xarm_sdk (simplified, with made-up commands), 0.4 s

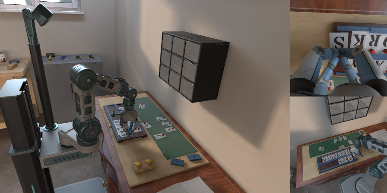R 388 -67 75, 0 0 -100, 69 73 0, 7, tips 0 -12 157, 13 0 157, 0 14 157, -13 0 157. Base. Camera 91 -989 775, 36 83 -43, 93 -37 4
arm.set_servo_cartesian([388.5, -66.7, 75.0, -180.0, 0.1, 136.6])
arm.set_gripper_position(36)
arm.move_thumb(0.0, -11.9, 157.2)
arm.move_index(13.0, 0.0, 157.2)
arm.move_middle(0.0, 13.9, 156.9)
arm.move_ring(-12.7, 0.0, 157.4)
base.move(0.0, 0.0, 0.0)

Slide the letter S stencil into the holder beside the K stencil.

arm.set_servo_cartesian([390.9, -56.8, 62.2, -180.2, -0.3, 134.8])
arm.set_gripper_position(0)
arm.move_thumb(0.0, -4.2, 153.1)
arm.move_index(0.9, 0.0, 150.9)
arm.move_middle(0.0, 3.6, 151.4)
arm.move_ring(-0.2, 0.0, 151.0)
